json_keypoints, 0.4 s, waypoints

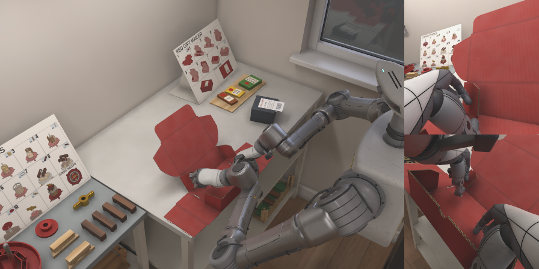R 531 -70 21, -15 14 -98, 93 35 -10, 48, tips 12 7 134, 14 96 133, 7 47 78, -11 44 70. L 645 62 37, 41 -22 -89, -81 -54 -24, 15, tips 16 -29 121, 18 -74 122, 7 -47 79, -11 -43 70. Base. Camera -31 1006 1257, 45 -62 -64, -81 -59 1
{"right": {"points": [549.6, -86.9, 138.2, 499.9, -82.0, 24.0, 562.9, -58.5, 17.6], "thumb": [11.5, 7.4, 133.6], "index": [14.4, 95.6, 133.3], "middle": [6.6, 46.8, 78.2], "ring": [-11.2, 43.5, 69.6]}, "left": {"points": [595.6, 88.0, 143.6, 630.4, 52.4, 33.0, 658.9, 71.7, 41.4], "thumb": [16.3, -29.1, 120.8], "index": [17.6, -74.2, 121.6], "middle": [6.6, -47.1, 79.0], "ring": [-11.1, -43.3, 70.3]}, "base": [0.0, 0.0, 0.000]}

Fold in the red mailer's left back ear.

{"right": {"points": [550.2, -85.6, 126.8, 496.0, -82.1, 14.7, 557.9, -58.5, 5.4], "thumb": [11.6, 8.5, 133.6], "index": [15.7, 91.9, 134.1], "middle": [6.6, 46.8, 77.7], "ring": [-11.1, 43.3, 68.9]}, "left": {"points": [608.7, 73.4, 118.7, 639.2, 35.7, 6.7, 675.5, 58.6, 17.6], "thumb": [15.3, -23.0, 122.1], "index": [15.9, -80.3, 124.1], "middle": [6.6, -47.1, 80.0], "ring": [-11.1, -43.3, 71.3]}, "base": [0.5, 0.2, 0.001]}
